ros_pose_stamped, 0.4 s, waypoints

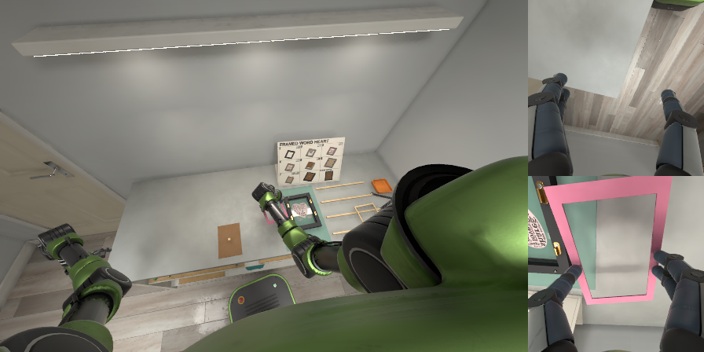R 507 -227 79, 8 2 -100, -4 100 2, 100, tips 0 -58 145, 12 59 146, -12 59 146. L 442 585 170, 0 1 -100, -100 0 0, 126, tips 0 75 145, 12 -74 147, -12 -74 147. Base. Head -20 55. Camera 103 -34 1018, 54 -19 -82, -34 -94 0
right_pose: {position: {x: 0.5067, y: -0.2269, z: 0.0789}, orientation: {x: -0.020, y: 0.999, z: 0.010, w: 0.042}}
right_gripper: {position: 0.1002}
right_thumb: {thumb_x: 0.0000, thumb_y: -0.0582, thumb_z: 0.1451}
right_index: {index_x: 0.0115, index_y: 0.0591, index_z: 0.1463}
right_middle: {middle_x: -0.0115, middle_y: 0.0590, middle_z: 0.1463}
left_pose: {position: {x: 0.4425, y: 0.5847, z: 0.1696}, orientation: {x: -0.707, y: 0.707, z: 0.003, w: 0.002}}
left_gripper: {position: 0.1261}
left_thumb: {thumb_x: 0.0000, thumb_y: 0.0752, thumb_z: 0.1454}
left_index: {index_x: 0.0115, index_y: -0.0741, index_z: 0.1465}
left_middle: {middle_x: -0.0115, middle_y: -0.0741, middle_z: 0.1465}
base: {forward: 0.0000, left: 0.0000, turn_left: 0.000}
head: {pan: -0.350, tilt: 0.959}

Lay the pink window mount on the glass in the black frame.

right_pose: {position: {x: 0.5069, y: -0.2139, z: 0.0822}, orientation: {x: -0.021, y: 0.999, z: 0.003, w: 0.042}}
right_gripper: {position: 0.0856}
right_thumb: {thumb_x: 0.0000, thumb_y: -0.0194, thumb_z: 0.1421}
right_index: {index_x: 0.0115, index_y: 0.0281, index_z: 0.1462}
right_middle: {middle_x: -0.0115, middle_y: 0.0281, middle_z: 0.1462}
left_pose: {position: {x: 0.4418, y: 0.5988, z: 0.1620}, orientation: {x: -0.707, y: 0.707, z: -0.002, w: -0.003}}
base: {forward: -0.0038, left: -0.0290, turn_left: -0.070}
